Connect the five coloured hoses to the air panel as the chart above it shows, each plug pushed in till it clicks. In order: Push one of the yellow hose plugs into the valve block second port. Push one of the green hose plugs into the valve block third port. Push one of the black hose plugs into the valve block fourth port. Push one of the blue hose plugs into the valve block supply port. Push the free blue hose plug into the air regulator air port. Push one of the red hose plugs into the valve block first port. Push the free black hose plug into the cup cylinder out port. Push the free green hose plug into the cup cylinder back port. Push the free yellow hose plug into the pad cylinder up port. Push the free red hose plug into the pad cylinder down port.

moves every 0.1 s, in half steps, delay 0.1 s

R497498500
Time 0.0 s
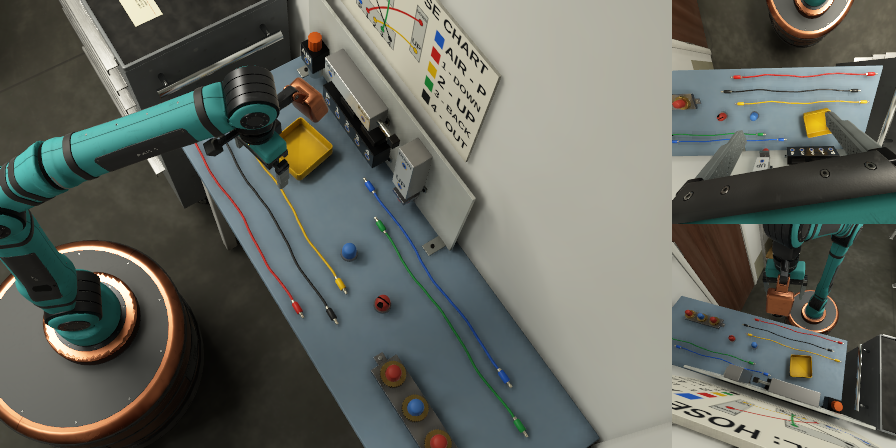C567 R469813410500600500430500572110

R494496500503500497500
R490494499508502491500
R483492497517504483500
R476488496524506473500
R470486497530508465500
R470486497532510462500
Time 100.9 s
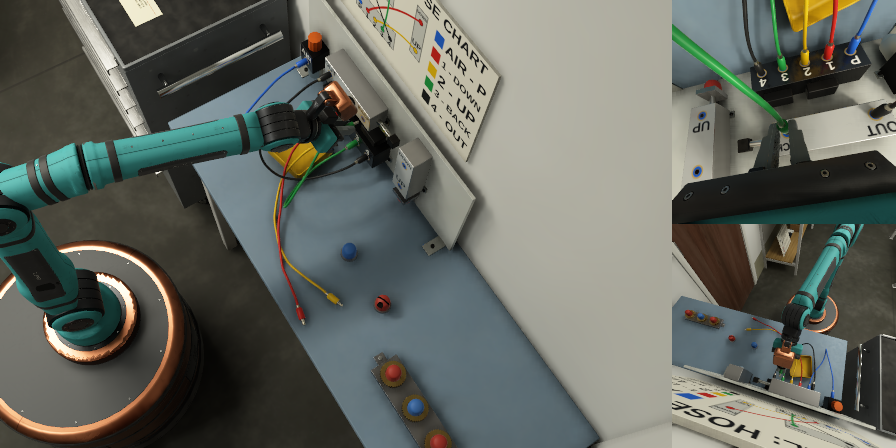C567 R512853456564566540447500585013

R522496514
R524496518
R526496519
R524496518
R527496517
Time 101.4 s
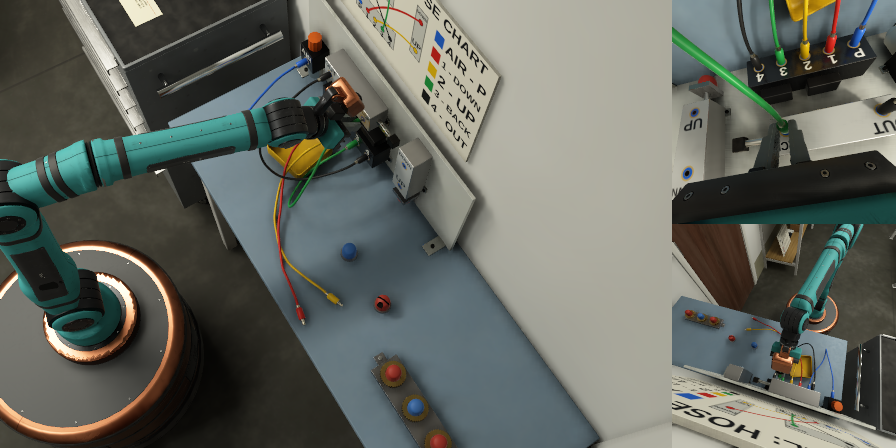C567 R517853458563566540447500585013

R524496515
R522496514
hold
R507496507
R501496503
R498496499
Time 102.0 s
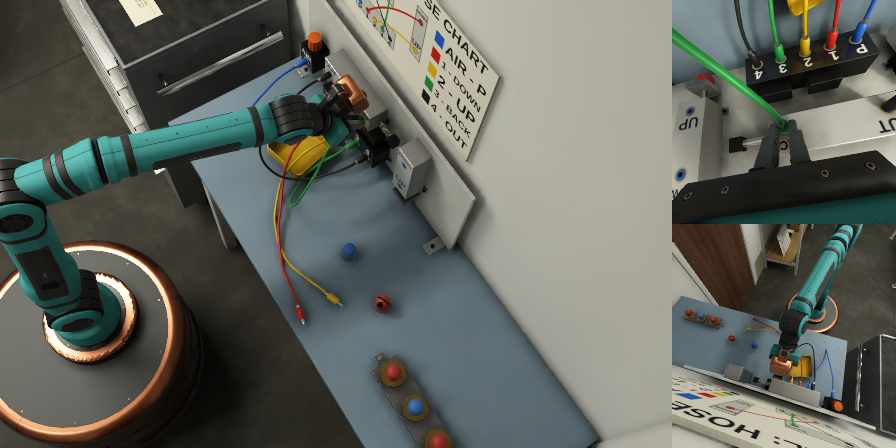C567 R518853459563567539447500585013

R495496497
hold
R494496498
hold
hold
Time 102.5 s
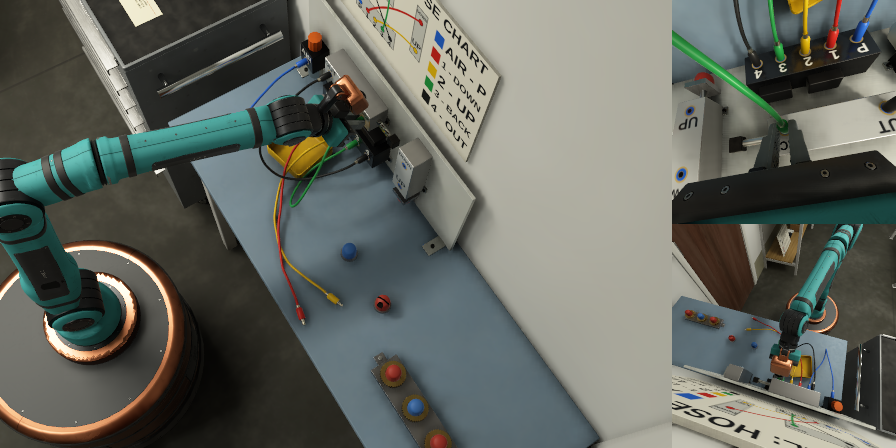C567 R518853459564566540447500585013

R494496498500500500513
hold
hold
hold
R496494500
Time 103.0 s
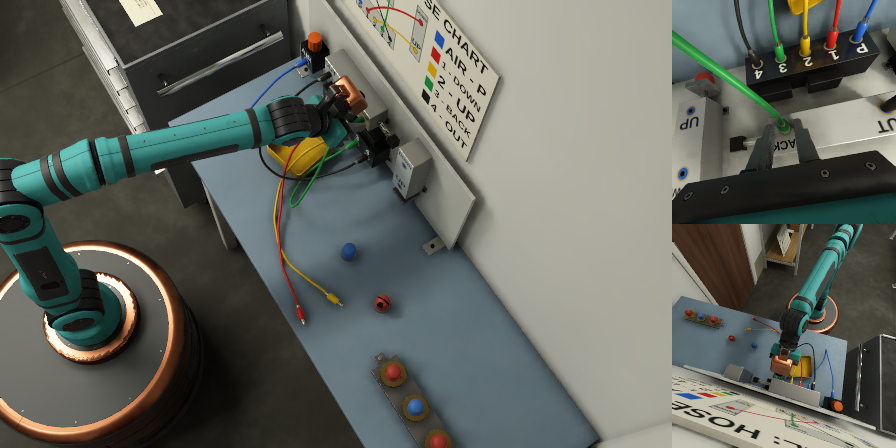C567 R517853459564566540447500585026

R485480493
R472466480
R453460454500510500500
R439466424500522500500
R433488399500538500500
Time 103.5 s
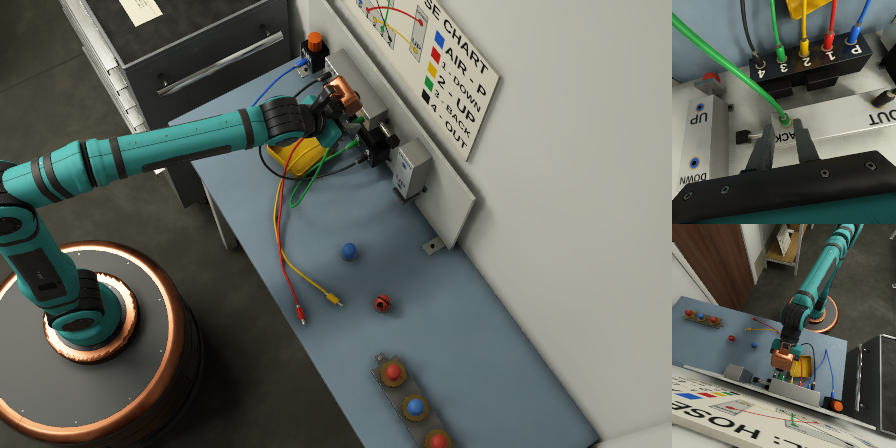C567 R512849454565566538450500586026

R432512382501548498500
R437534375500554500500
R442546369498556499500
R447550368498556499500
R451554364498556499500
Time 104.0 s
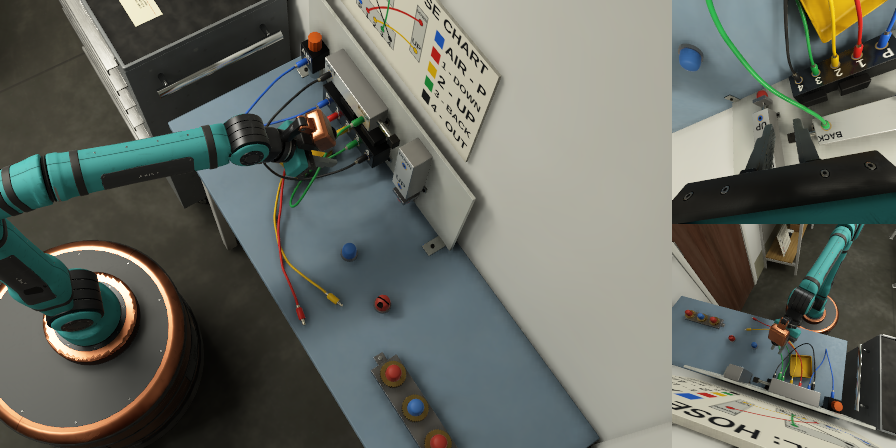C567 R501854431574566515480500598026

R455556360498558500500
R460560358500558500500
R466566356498556500500
R473572352498554500500
R487578353498550500500
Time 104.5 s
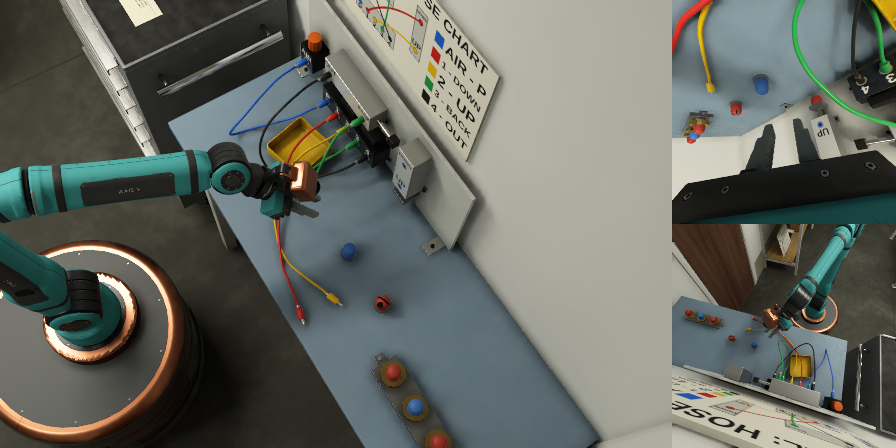C567 R494866404575566488516499599026

R498582359498546500500
R506582382498540500500
R507576410498538501500
R504560444500530500500
R501540470500524500500
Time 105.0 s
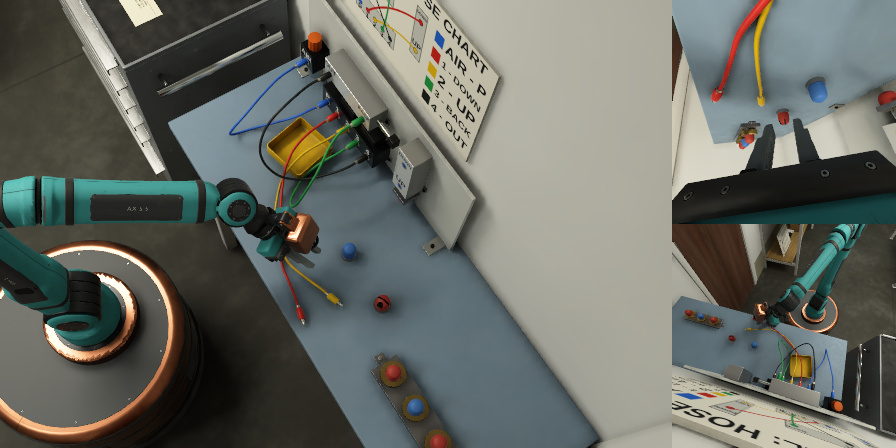C567 R494881383569566469541500591026

R499522487
R497510495
hold
hold
hold
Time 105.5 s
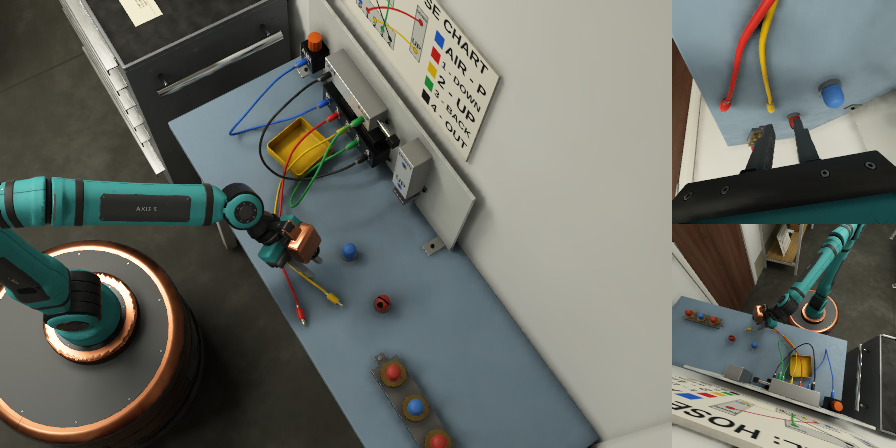C567 R495884382567566465547500588026

R507508487499506498500
R520520474499514498500
R536538452500524500500
R548552437500530500500
R548560436500528500500
R543562446500522500500
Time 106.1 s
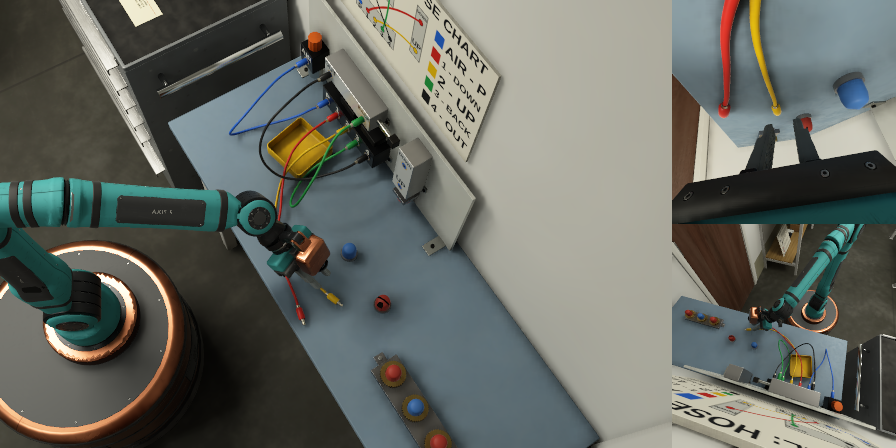C567 R501891374561566457558500582026

R529550462
R516538478
R505522491
R500510497499502498500
hold
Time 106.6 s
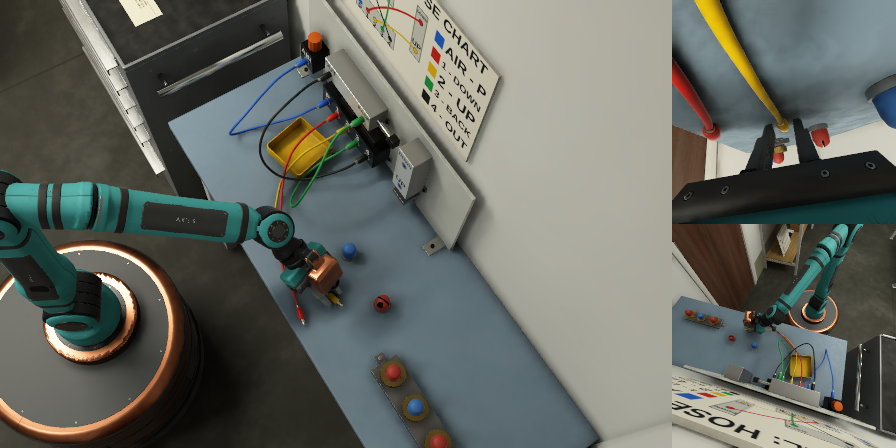C567 R505899369559566453563500578026

hold
hold
R497498500500500500474
hold
hold
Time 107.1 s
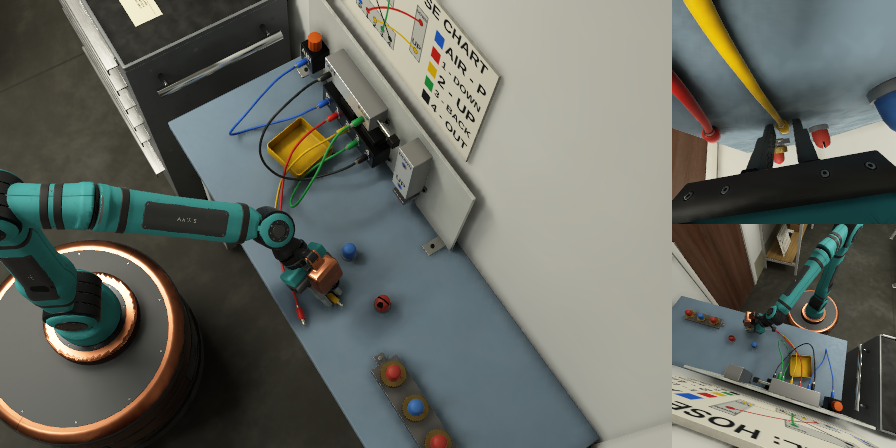C567 R505899369559565452563500578014

hold
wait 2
R498478501
R502456506500496500500
R512428518500486500500
R525408531500472500500
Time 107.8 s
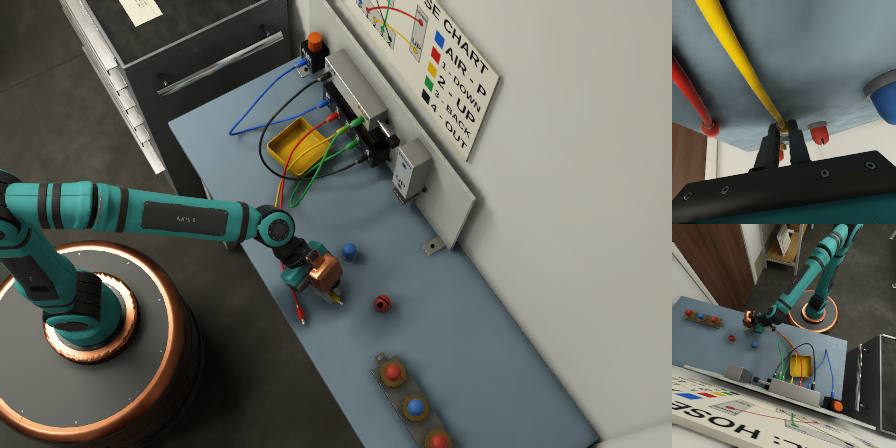C567 R506895369560566453562500579013

R536404546500460500500
R546406556500452500500
R546418563500450500500
R543430572501448497500
R536442580501448497500
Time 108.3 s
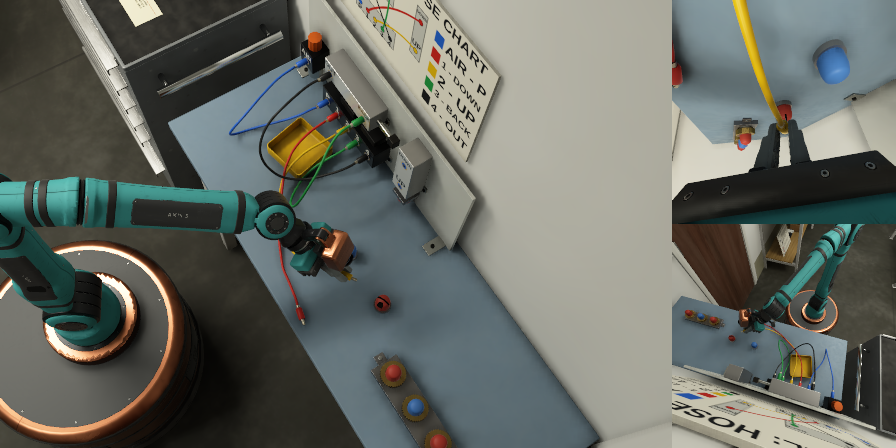C567 R514879379569566472537501593013

R530456587501446497500
R524468595501446497500
R517480601502446500500
R512488605502446500500
R511492603500446500500
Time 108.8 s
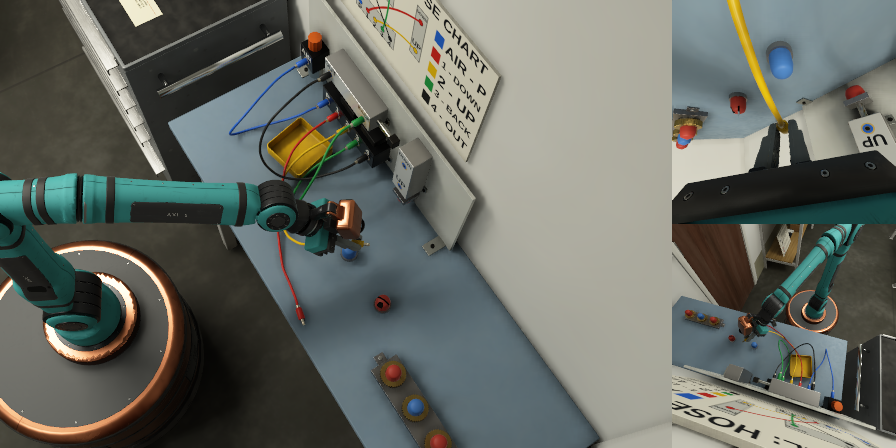C567 R519873397575566497504500600013

R509492596500446500500
R511488584500446500500
R513478566502446500500
R517470552502446498500
R527470542502448499500
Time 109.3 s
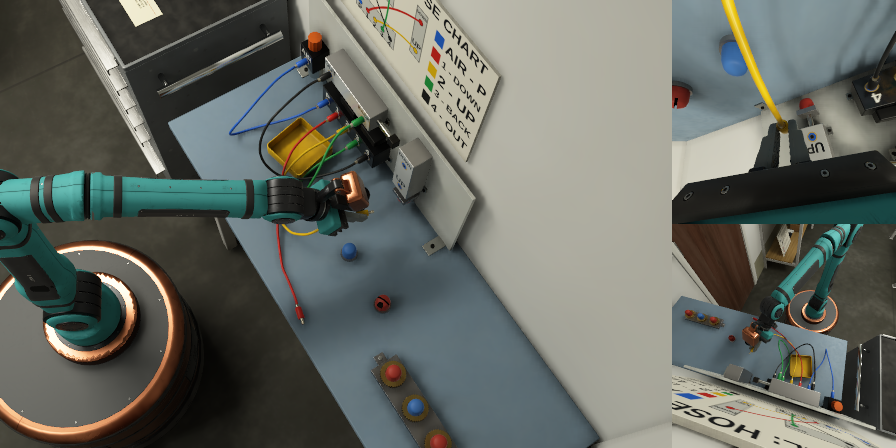C567 R521871412572566522470501595013

R536476539503450499500
R548490541503462499500
R555502542503472499500
R551508537
R538506529
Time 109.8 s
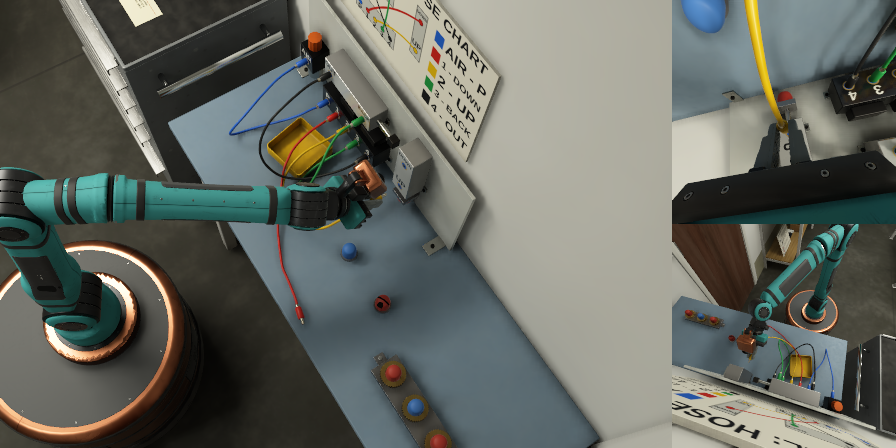C567 R530869420564566540448500585013

R523500516
hold
hold
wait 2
R504496505
R512496510
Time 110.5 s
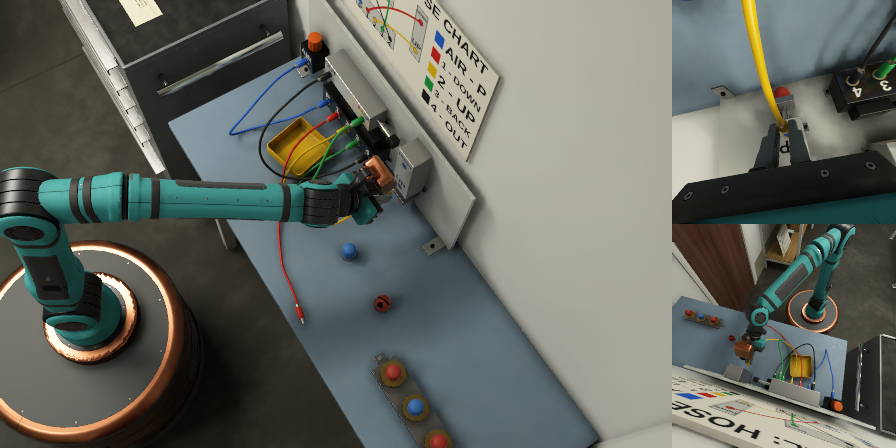C567 R534870422564565541447500585013

R521496516
R524496518
R526496519
R524496518
R526496519
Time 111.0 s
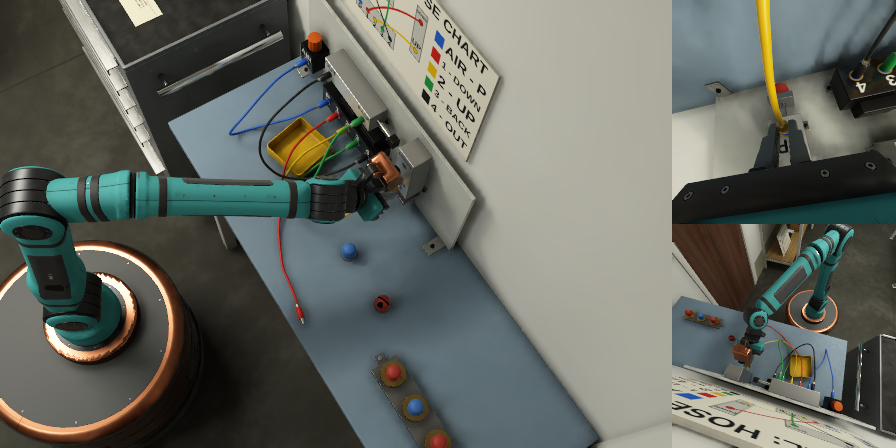C567 R537869424564566540447500585013

R524496518
hold
hold
R507496507
R502496501
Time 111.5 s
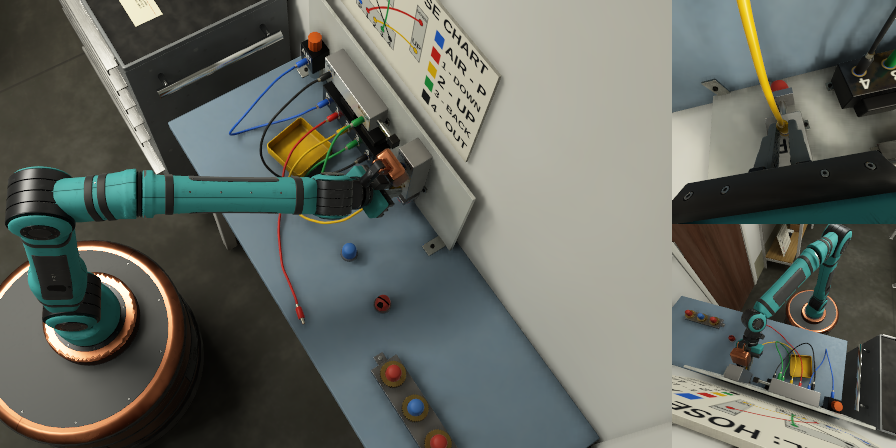C567 R539869425563567540447499585013

R497496501
R494496498
R494496498
hold
hold
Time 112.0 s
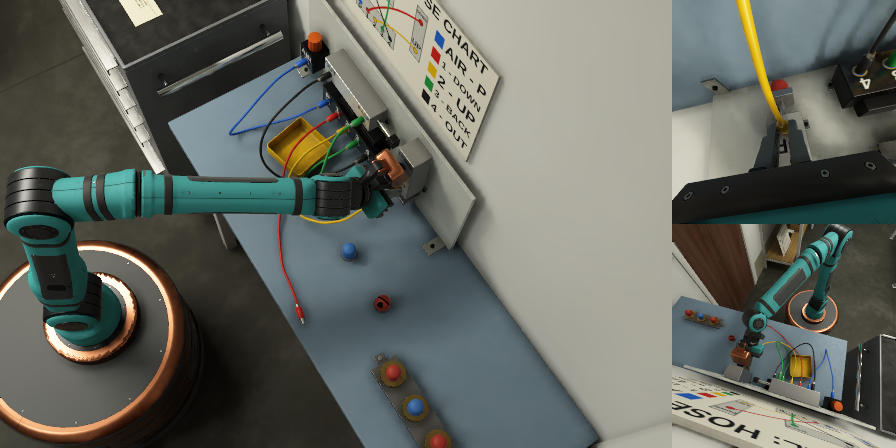C567 R539870425564566540447500585013

hold
hold
R496496500500500500513
hold
hold
R496496500
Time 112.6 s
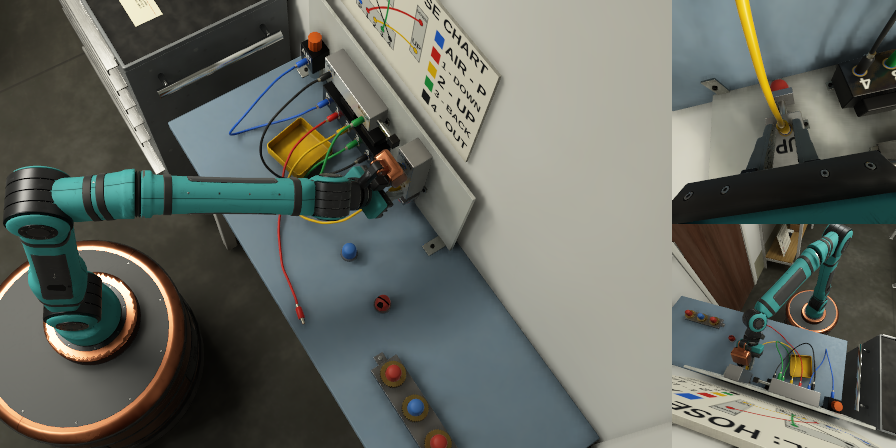C567 R539869425564565540447500585026

R490488496
R480474490
R463460477498506499500
R445452460498518499500
R435462450500530500500
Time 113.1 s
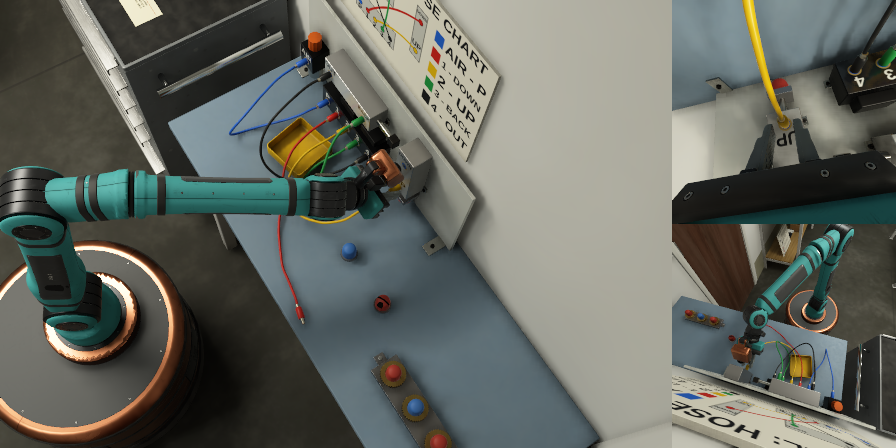C567 R535866422565566539449500586026

R432478446500542500500
R436500445500548500500
R440512445500552500500
R442516447500554500500
R440516445500554500500
